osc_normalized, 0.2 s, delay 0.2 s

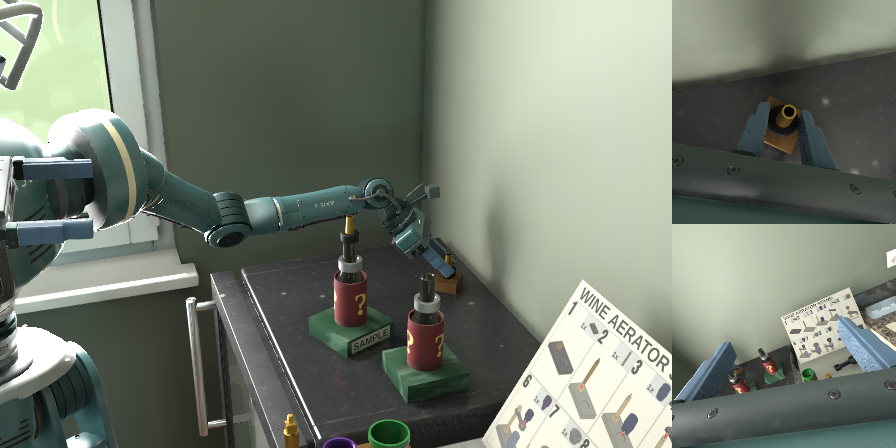R 380 12 497, 51 86 -7, 84 -51 -18, 110. L 240 839 48, 56 42 -71, 60 -80 0, 31. Base. Camera 1215 -411 877, -65 63 -42, 70 71 -2

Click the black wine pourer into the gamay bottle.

[0.000, 0.000, 0.000, 0.000, 0.000, 0.000, -1.00, 0.076, -0.115, 0.176, 0.000, 0.000, 0.000, 0.63, 0.000, 0.000, 0.000]
